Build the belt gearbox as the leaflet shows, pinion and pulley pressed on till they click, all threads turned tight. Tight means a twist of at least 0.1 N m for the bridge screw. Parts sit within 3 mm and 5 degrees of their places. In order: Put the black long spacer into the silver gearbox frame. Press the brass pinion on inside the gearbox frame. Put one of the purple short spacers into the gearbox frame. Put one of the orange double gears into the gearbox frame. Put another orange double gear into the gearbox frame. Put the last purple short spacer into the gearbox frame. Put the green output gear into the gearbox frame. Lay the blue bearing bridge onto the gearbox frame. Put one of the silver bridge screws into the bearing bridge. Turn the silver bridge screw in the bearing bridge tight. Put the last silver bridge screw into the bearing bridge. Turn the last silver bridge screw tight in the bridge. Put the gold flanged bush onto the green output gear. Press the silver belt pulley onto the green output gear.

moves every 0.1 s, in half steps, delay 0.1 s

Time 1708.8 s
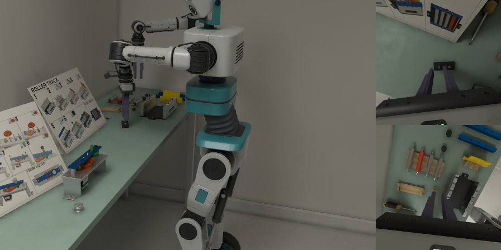C520 R438642815500600500600500494020e510569835 L432674744500600499471502596030e438583674

hold
hold
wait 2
L498510499
L497520501
L497528503
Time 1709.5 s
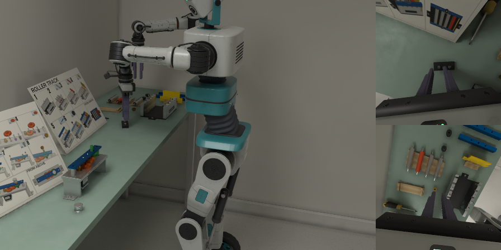C520 R438642815500600500600500494020e510569835 L432675744500600499471501596030e437584673

L496530500502500501500
L498526499
L498516499
L499508502
hold
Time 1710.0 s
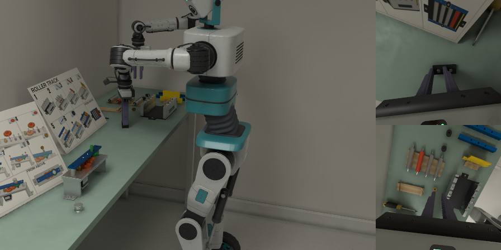C520 R438642815500600500600500494020e510569835 L431682744500600500471500596030e438588674

hold
L501500498500500500470
hold
hold
hold
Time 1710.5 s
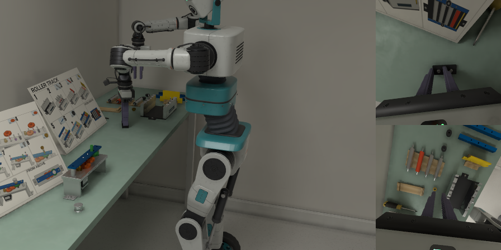C520 R438642815500600500600500494020e510569835 L431682744500600500471500596030e438588674

hold
hold
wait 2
L500480500e498482499
L500462494500496500500e495468490
L501450468500482500500
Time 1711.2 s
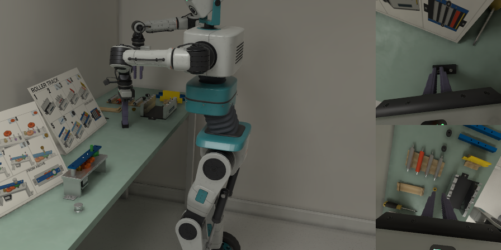C520 R438643815500600500600500494020e510569835 L431680744500600500471500596010e438587674

L506446440500470500500
L507452421501466498500
L508460413499464497500
L509468409496462499500e498468418
L507470409498462499500e504468418
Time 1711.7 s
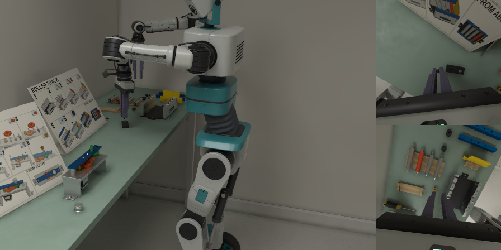C520 R438643815500600500600500494020e510568835 L432667727500600501447499585010e434576655

L508472407499464497500e510470407
L508472407499464497500
L506476406498464499500
L506476406496464499500
L506476406496462499500
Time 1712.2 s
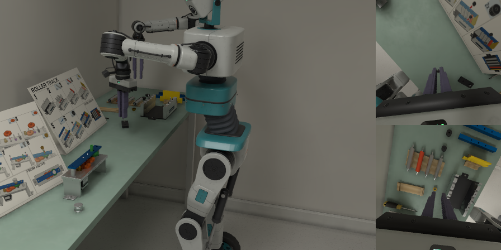C520 R438642815500600500600500494020e510569835 L435659702499600501421499561010e438569630

L504478405498462499500e544490410
L501480404498464499500e551498408
L498480405498464499500e555506412
L496484404498464499500e562508417
L494484405498464499500
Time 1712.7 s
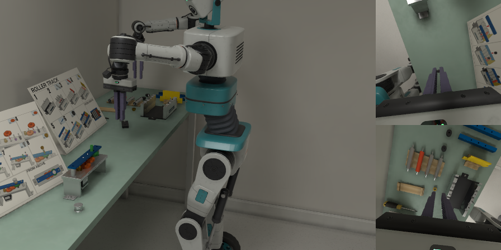C520 R438642815500600500600500494020e510568835 L436653675500600500405500530010e452568604

L492484405498464499500
L490486404498464499500
L487488405498464499500
L483490405498464499500
L478492406498464499500
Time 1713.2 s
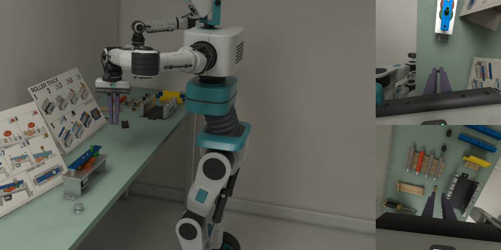C520 R438642815500600500600500494020e510569835 L434649649500600501400500495010e472575584

L478492406497464501500
L477494405497464501500
L474494406498464499500
L471496407498464499500
L469498409497464501500
